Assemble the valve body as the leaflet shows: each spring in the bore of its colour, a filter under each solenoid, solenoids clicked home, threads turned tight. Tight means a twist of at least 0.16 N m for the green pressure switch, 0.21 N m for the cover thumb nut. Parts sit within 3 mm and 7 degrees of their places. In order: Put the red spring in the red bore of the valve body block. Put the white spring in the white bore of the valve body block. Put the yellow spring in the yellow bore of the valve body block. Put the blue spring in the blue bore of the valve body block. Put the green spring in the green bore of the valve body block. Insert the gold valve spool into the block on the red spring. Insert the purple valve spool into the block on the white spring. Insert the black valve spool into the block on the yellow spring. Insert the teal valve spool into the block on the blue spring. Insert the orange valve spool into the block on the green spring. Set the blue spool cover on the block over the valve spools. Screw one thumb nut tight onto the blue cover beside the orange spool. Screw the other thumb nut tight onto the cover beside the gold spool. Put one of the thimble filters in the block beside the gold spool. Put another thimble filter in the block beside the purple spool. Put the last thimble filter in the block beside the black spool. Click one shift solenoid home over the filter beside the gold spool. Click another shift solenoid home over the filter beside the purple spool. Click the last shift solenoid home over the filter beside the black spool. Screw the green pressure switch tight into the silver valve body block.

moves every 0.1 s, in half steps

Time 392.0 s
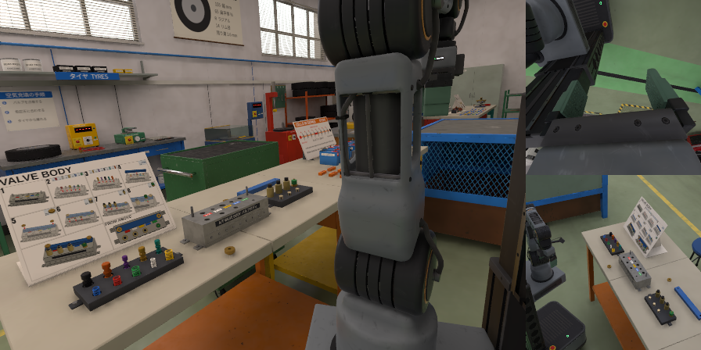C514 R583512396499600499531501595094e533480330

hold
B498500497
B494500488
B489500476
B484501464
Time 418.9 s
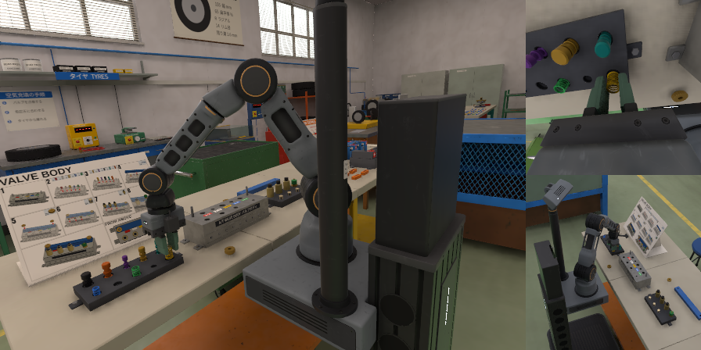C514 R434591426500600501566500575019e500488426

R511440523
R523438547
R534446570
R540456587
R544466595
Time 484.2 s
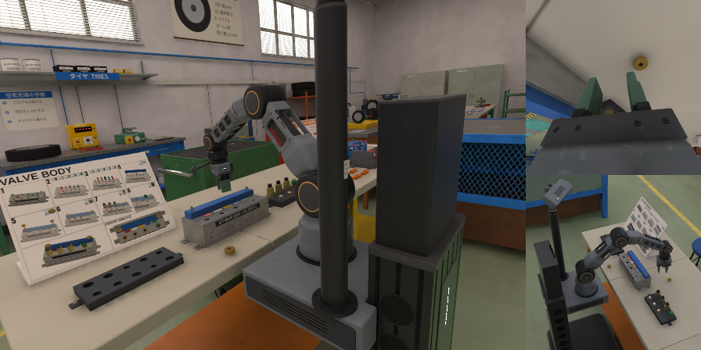C514 R458584532506600502459500591041e503501470

R493540574495518512500
R494538551499512507500
R497534527502506504500
R499520510
hold
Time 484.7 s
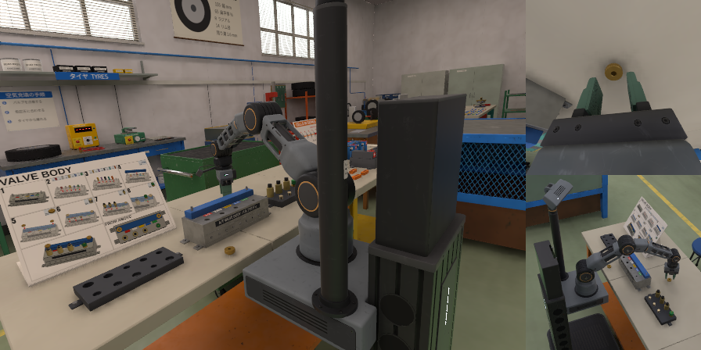C514 R457593544500600500468500595041e502512479

hold
R499500499
hold
hold
R497516500
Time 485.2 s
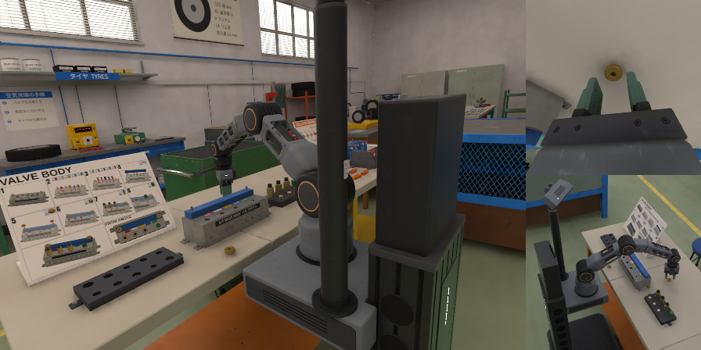C514 R457594544500600500468500595041e502512479

R494532500
R494540500
R497538500
R500524500
hold
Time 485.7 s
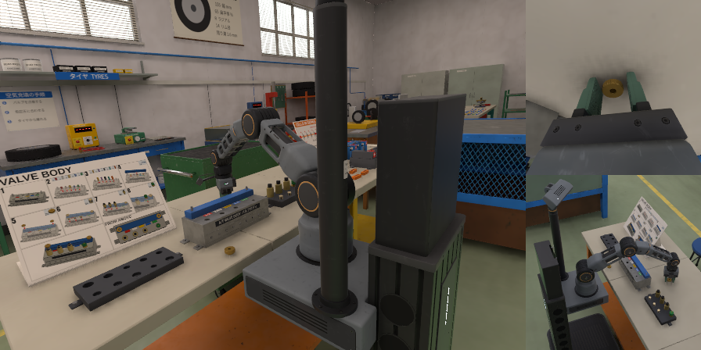C514 R456602544500600500468500595041e500516481

hold
R500500500
R500500500500500500460
hold
hold
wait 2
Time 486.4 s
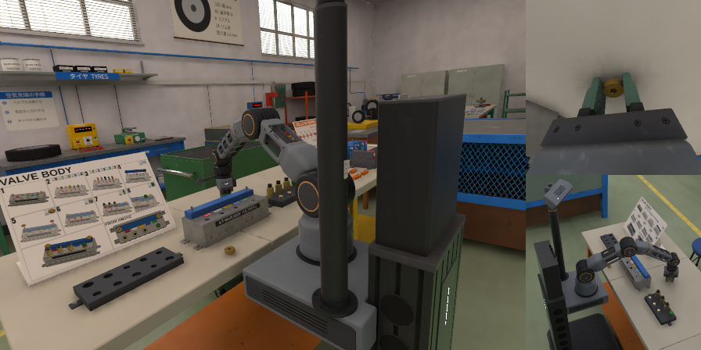C514 R456602544500600500468500595029e500516481

hold
R500498500
R500488500
R501476499500502500500
R508458488500510500500
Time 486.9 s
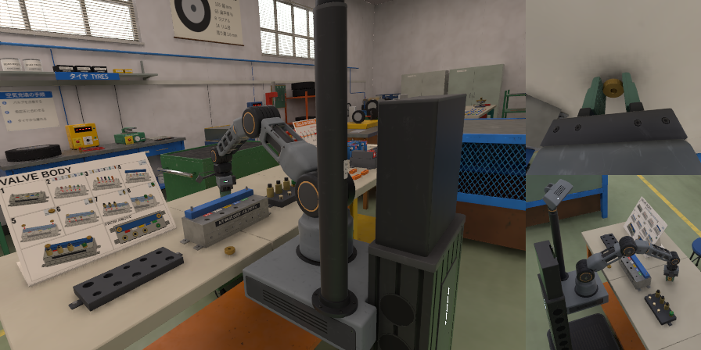C514 R456599544500600500470500595029e500514481

R518446476499520499500
R532440459499534499500
R539442447500546500500
R542448444500552500500
R541454445497554500500
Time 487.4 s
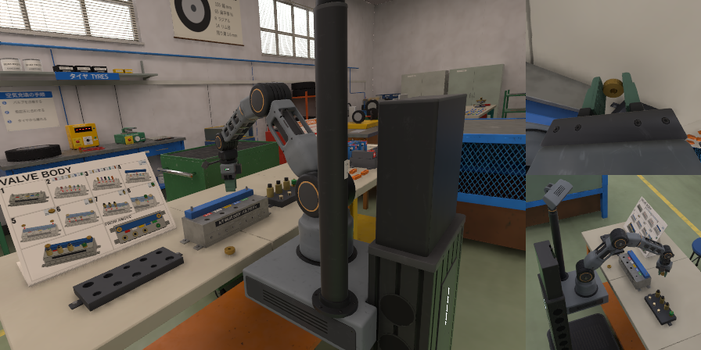C514 R465584531500600501508499600029e508499469

R539458447497556500500
R541458445500556500500
R542456444500554500500
R545456441497554500500
R543464442497546500500
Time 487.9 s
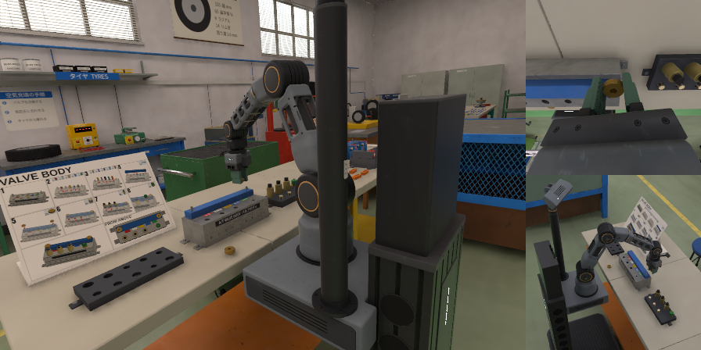C514 R477572516500600500556500583029e519486454

R538476448499534499500
R525494466499520499500
R513510482500508500500
R507510493
hold
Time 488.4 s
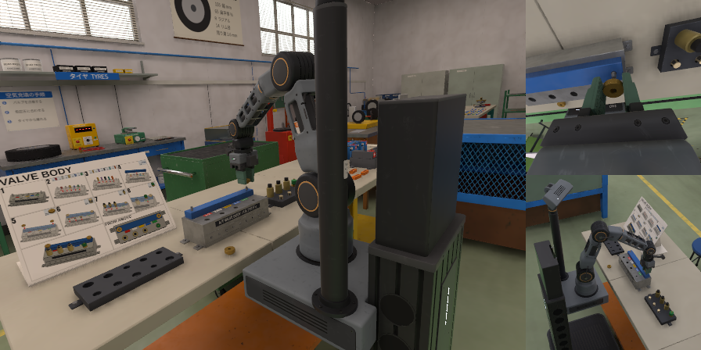C514 R482571509500600500566500575029e524482446

R501500501
hold
hold
hold
R499506499
R497514500
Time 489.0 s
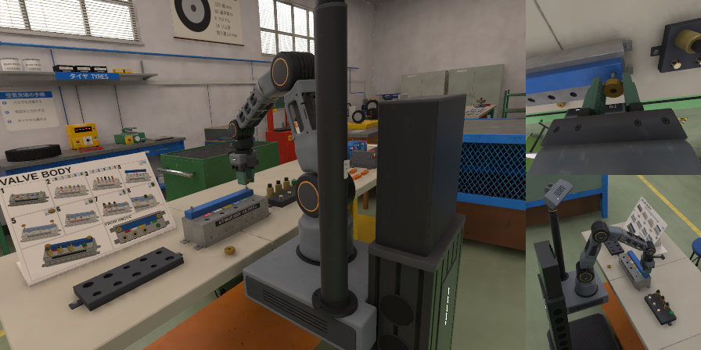C514 R482572509500600500566500575029e524482447

R499516501
R500516500
R500514500500502500500
R500512500
R500508500
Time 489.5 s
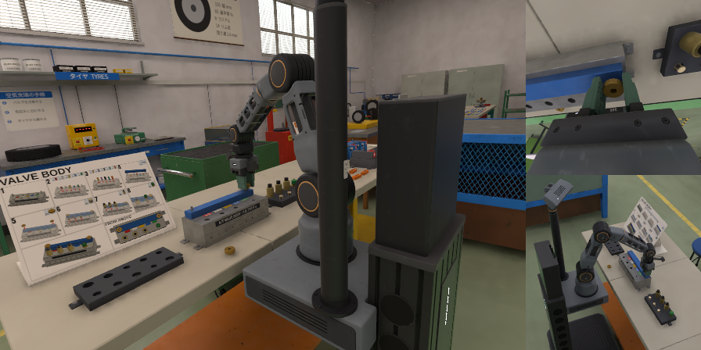C514 R482576509500600500567500574029e523483448

hold
hold
R500500497499542501500
R500500497499588501500
R500500497499604501500
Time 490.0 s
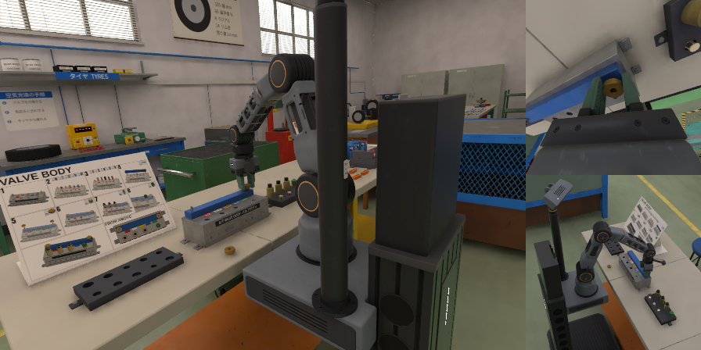C514 R482577509500600501591500541029e523483449

R500500497499604501500
R499500499499604501500
R499500499499604501500
R499500499500606503500
R499500499500606503500
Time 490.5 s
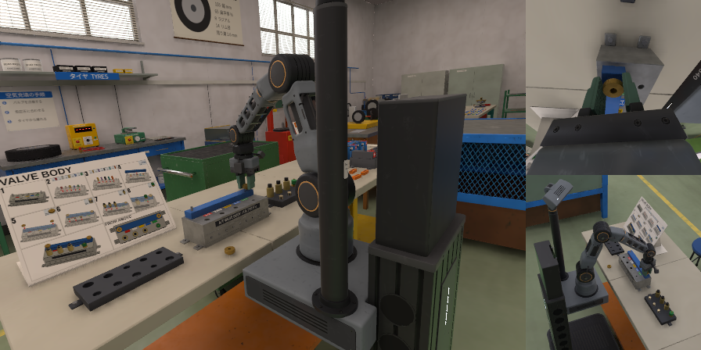C514 R482577509501600500584500446029e522483449

R499500499500604503500
R499500499500604503500
R499500499500606503500
R499500499500606503500
R499500499500606503500
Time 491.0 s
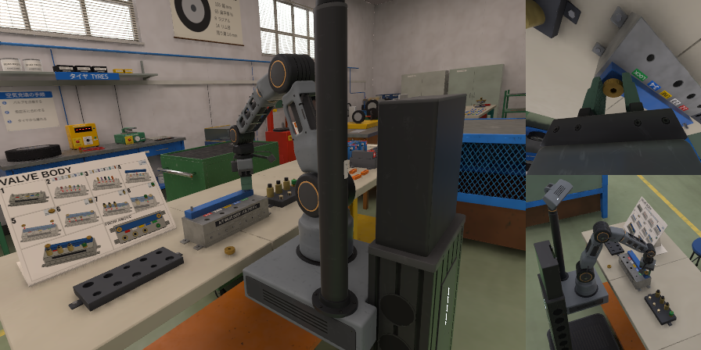C514 R482577509500600500501500400029e523483449

R497500500500604503500
R497500500500604500500
R497500500500598500500
R497500500501560501500
R497500500501522501500
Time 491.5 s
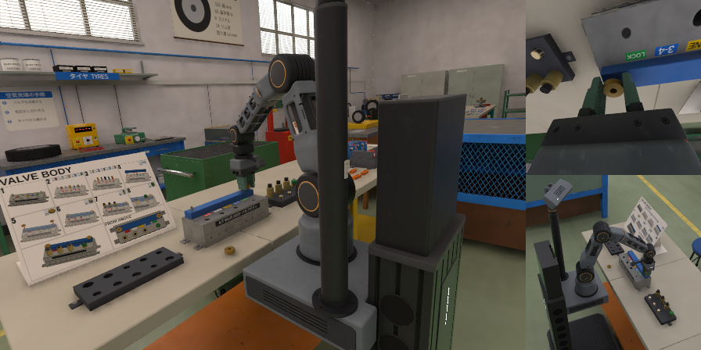C514 R482577509500600500432500426029e523483449

hold
hold
R500500500500500500500
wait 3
R500500500500500500510
R500500500500500500508
hold
hold
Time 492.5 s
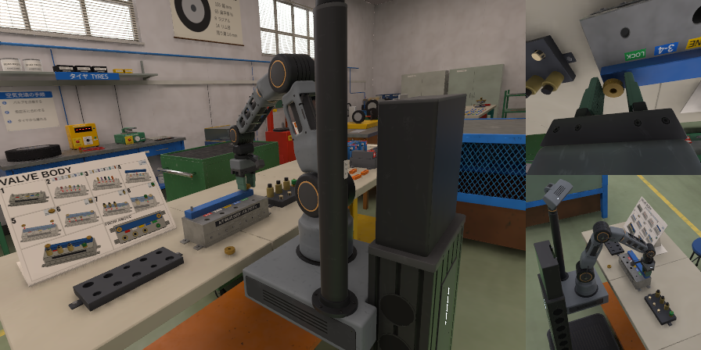C514 R482577509500600500432500427037e523483449

R500500500500496500500
R497500500500462500500
R497500500500420500500
R500500500500398500500
R500500500500394500500
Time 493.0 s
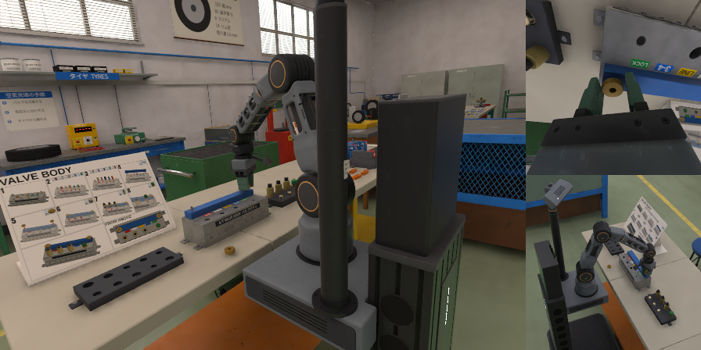C514 R482577509500600500475500403037e523483449

R500500500501392499500
R500500500501392499500
R500500500500392500500
R500500500500392500500
R500500500501392499500
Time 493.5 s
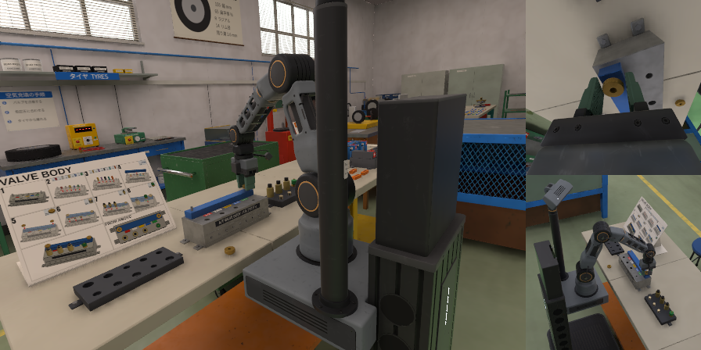C514 R482577509500600500570500429037e523483449

R500500500501392499500
R500500500499392499500
R500500500499392499500
R500500500501392499500
R500500500501392499500
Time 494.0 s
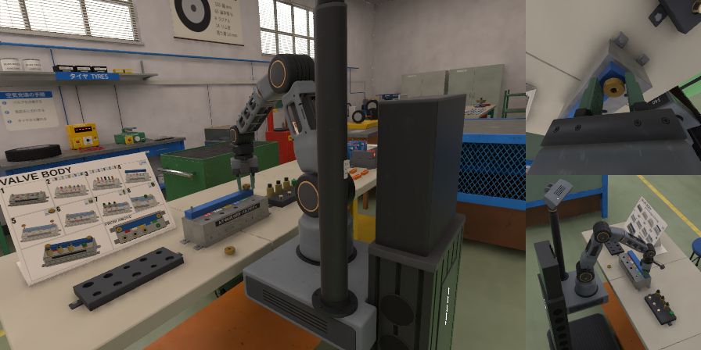C514 R482577509500600500597500523037e523483449

R500500500500392500500
R500500500500392500500
R500498500501394499500
R500498500501392499500
R500500500500392500500
